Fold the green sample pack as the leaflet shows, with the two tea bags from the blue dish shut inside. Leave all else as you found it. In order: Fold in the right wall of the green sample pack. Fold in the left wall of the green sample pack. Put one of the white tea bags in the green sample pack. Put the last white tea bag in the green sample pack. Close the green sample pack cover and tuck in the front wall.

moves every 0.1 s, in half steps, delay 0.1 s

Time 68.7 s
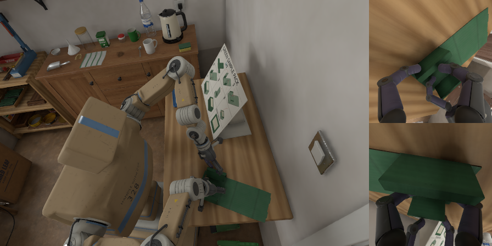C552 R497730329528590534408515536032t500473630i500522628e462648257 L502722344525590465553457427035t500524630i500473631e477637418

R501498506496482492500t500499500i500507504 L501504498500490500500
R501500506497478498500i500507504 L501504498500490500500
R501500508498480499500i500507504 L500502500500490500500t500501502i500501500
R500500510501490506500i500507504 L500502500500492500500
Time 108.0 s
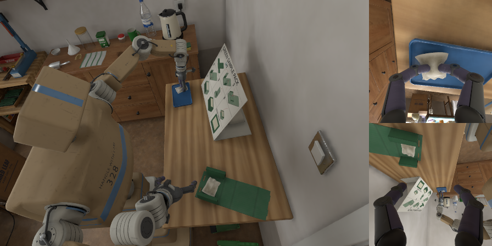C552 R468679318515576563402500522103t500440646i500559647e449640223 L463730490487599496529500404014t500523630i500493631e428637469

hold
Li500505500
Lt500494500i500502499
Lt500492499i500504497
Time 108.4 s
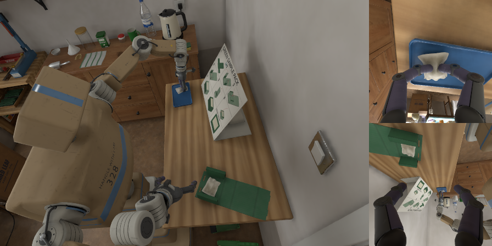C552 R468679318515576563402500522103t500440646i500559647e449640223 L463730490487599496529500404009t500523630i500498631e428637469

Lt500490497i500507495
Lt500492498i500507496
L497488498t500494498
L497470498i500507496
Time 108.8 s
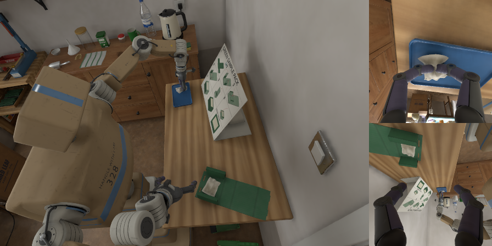C552 R468679318515576563402500522103t500440646i500559647e449640223 L463729490487599496529500404001t500516630i500499629e428637469

L497444498t500494497i500508496
L498420496
L498426496
L497458498t500493497i500509495
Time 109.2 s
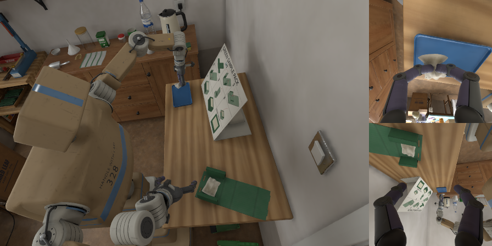C552 R468679318515576563402500522103t500440646i500559647e449640223 L463717490487599496529500404001t500516630i500499630e427632469

hold
hold
hold
hold
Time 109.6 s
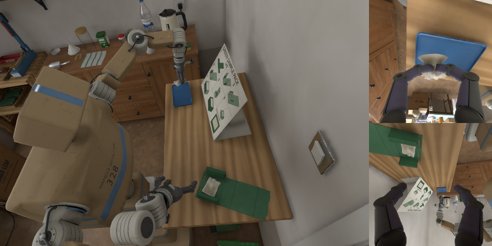C552 R468679318515576563402500522103t500440646i500559647e449640223 L463715490487599496529500404000t500516630i500499631e427629468

hold
hold
L504490458499496502500
L513484420498490503500
L516480402498488503500
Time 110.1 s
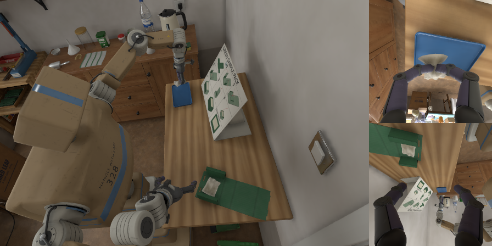C552 R468679318515576563402500522103t500440646i500559647e449640223 L464714487486599495530500405000t500516630i500498631e426629468

L516482402496488502500
L516484402495488504500
L515486404495488504500e524482478
L515486404495488504500e526480475
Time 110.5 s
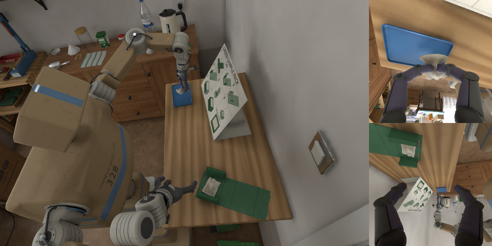C552 R468679318515576563402500522103t500440646i500559647e449640223 L468711467485599493539499408000t500516630i500498631e428627467

L516484402495486504500
L517486400495486504500
L517488400495486504500e534488465
L516490402495486504500e532486464
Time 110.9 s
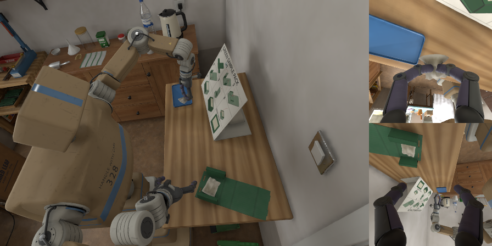C552 R468679318515576563402500522103t500440646i500559647e449640223 L472709446483598488547498412000t500516630i500498631e433624462

L518490403495486504500
L519494402495484504500
L519496402495484504500
L520496397494484505500
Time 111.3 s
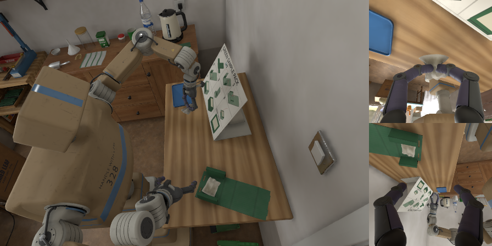C552 R468679318515576563402500522103t500440646i500559647e449640223 L476707425481597484557497418000t500516630i500498631e440622454

L520496397494484505500
L518498413495484504500
L513498430496486502500
L511498438494488501500
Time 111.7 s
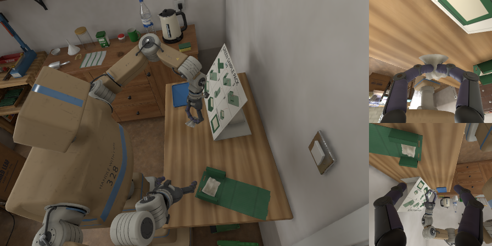C552 R468679317515576563402500522103t500440646i500559647e449640223 L481707404480596478566497425000t500516630i500498631e448624444

L513498440494488501500
L512498441495488504500
L513498440496488505500
L512498437498488503500
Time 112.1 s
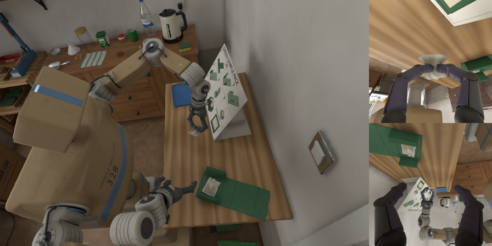C552 R468679317515576563402500522103t500440646i500559647e449640223 L484707390480594474573496431000t500516630i500498631e452626438

L511498438496488502500
L511498438496488502500
L513498440496486502500
L513498440496486502500
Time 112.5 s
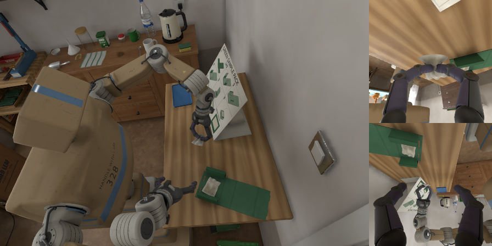C552 R468679317515576563402500522103t500440646i500559647e449640223 L487707377480593470578497438000t500516630i500499631e456629429

L512498441496488502500
L512498441495488504500
L510498443495488504500
L510498443496488502500
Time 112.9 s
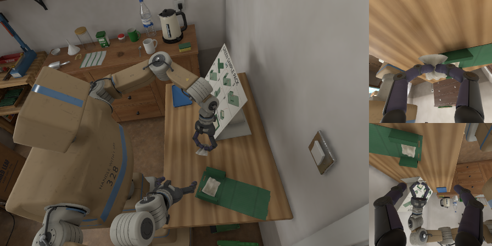C552 R468679317515576563402500522103t500440646i500559647e449640223 L491707363480592465584498446000t500515630i500498631e459631419

L510498443496488502500
L513498430495484504500
L516500415495482504500
L515500414495482504500
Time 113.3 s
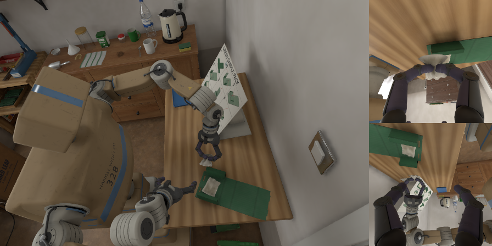C552 R468679317515576563402500522103t500440646i500559647e449640223 L494707349481590461589499455000t500515630i500498631e460633408

L511500426496486502500
L506500445497490500500
L504504461497494500500
L499524474
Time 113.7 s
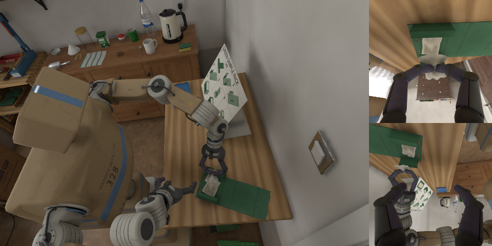C552 R468679317515576563402500522103t500440646i500559647e449640223 L497708333483589457593500464000t500516631i500498631e459636391

L495544484
L493558490
L492562494
L494552498
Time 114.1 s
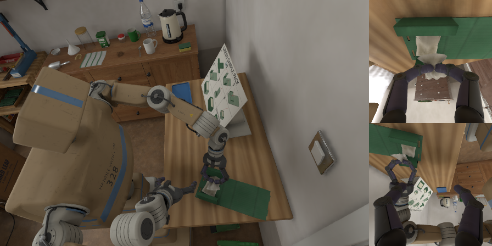C552 R468679317515576563402500522103t500440646i500559647e449640223 L497717328483588456594500465000t500515631i500498631e457643384

L496532502e500520500
L495514504
L495502504500498500500
hold
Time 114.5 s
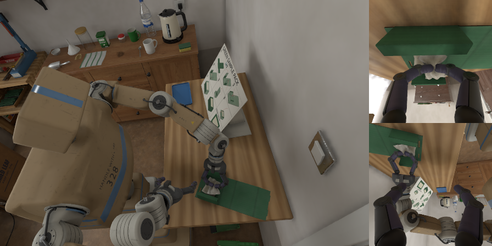C552 R468679317515576563402500522103t500440646i500559647e449640223 L497725327483588456594500465000t500515630i500498631e457648384

hold
L495498504
hold
L494498505
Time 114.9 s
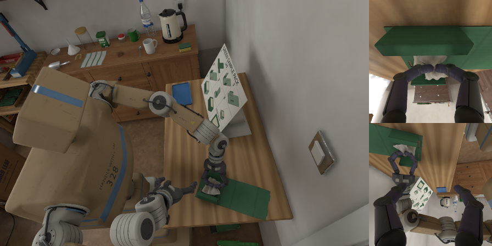C552 R468679317515576563402500522103t500440646i500559647e449640223 L497726327484588456594500466000t500515630i500498631e457648384

L493498510
hold
L494496508
hold
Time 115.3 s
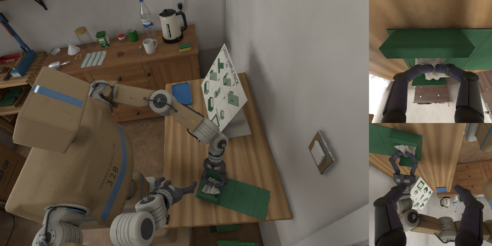C552 R468679317515576563402500522103t500440646i500559647e449640223 L497726328484588456594500466000t500515630i500498631e458648385

hold
hold
hold
Lt500497497i500503496
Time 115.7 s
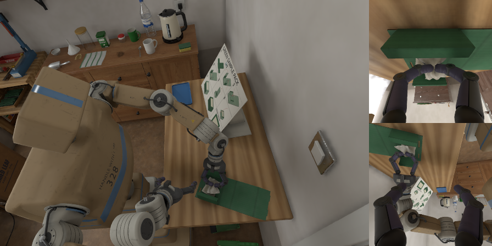C552 R468679317515576563402500522103t500440646i500559647e449640223 L497726328484588456594500466000t500515630i500498631e458647386

Lt500503499i500490499
Lt500508500i500480500
Lt500510501i500478501
hold
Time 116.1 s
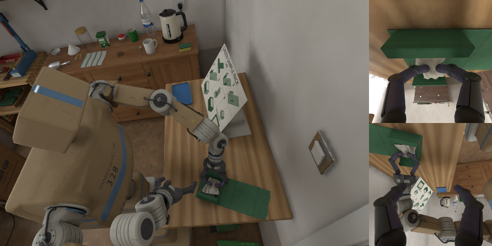C552 R468679317515576563402500522103t500440646i500559647e449640223 L497726328484588456594500466016t500520630i500487630e458647386

Lt500503500i500492500
Li500498500
hold
hold
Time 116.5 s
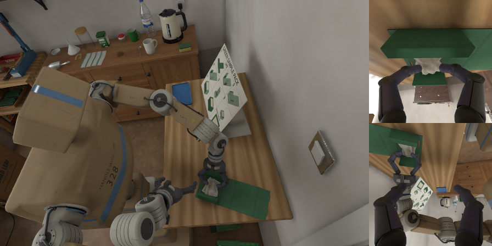C552 R468679317515576563402500522103t500440646i500559647e449640223 L497726328484588456594500466033t500525630i500476631e458647386

hold
hold
L495494504
L495486504
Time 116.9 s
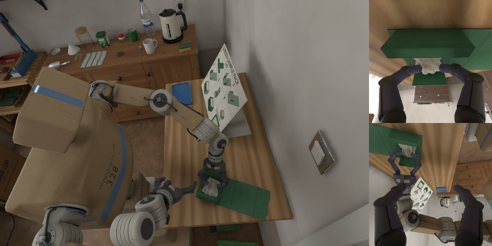C552 R468679317515576563402500522103t500440646i500559647e449640223 L497726328484588456594500466032t500525630i500476631e458647386

L495474504
L496460505
L497450510
L498436516
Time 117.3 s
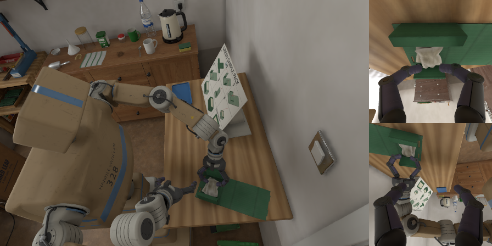C552 R468679317515576563402500522103t500440646i500559647e449640223 L497720328484588456594500466032t500525630i500476631e458644387

L497432520
L496452515
hold
L495496504
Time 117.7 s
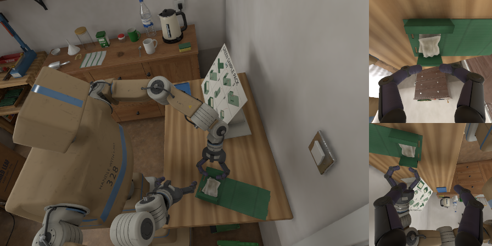C552 R468679317515576563402500522103t500440646i500559647e449640223 L497709331484588456594500466032t500525630i500476631e459636391

hold
hold
B504501490
B512502473
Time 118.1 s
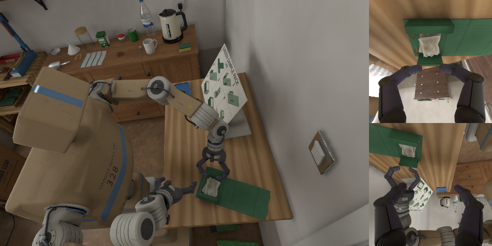C552 R468679317515576563403500522103t500440646i500559647e449640223 L497709331484588456594500465032t500525630i500476631e459636391

B519503457
B522504450
L497498500 B521504452
B517503462
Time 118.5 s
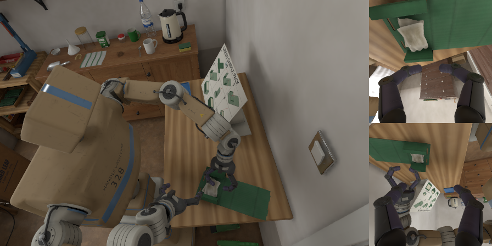C552 R473679308523576561406500535103t500440646i500559647e442640218 L504709318478588459589501454032t500525630i500476631e471636383

B508501482
hold
hold
hold
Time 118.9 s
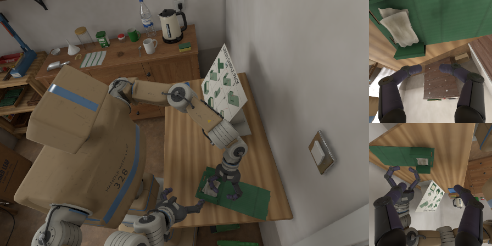C552 R474679304526576560408500539103t500440646i500559647e438640215 L505709312476588460586500449032t500525630i500476631e478636378

hold
hold
hold
hold
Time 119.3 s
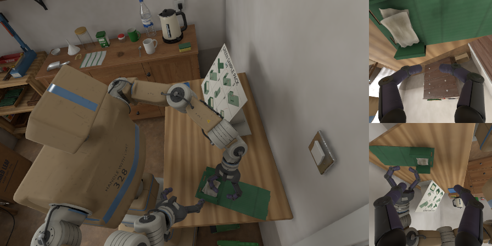C552 R474679304526576560408500539103t500440646i500559647e438640215 L506709312476588460586500449032t500525630i500476631e478636378

R498498503 L506492512499488504500t500504500i500496500
R499500502 L517490518501476508500t500510504i500484510
R500504503501500498500 L522490521502470511500t500513510i500485511
R500506503 L520490517502472511500t500512511i500487510
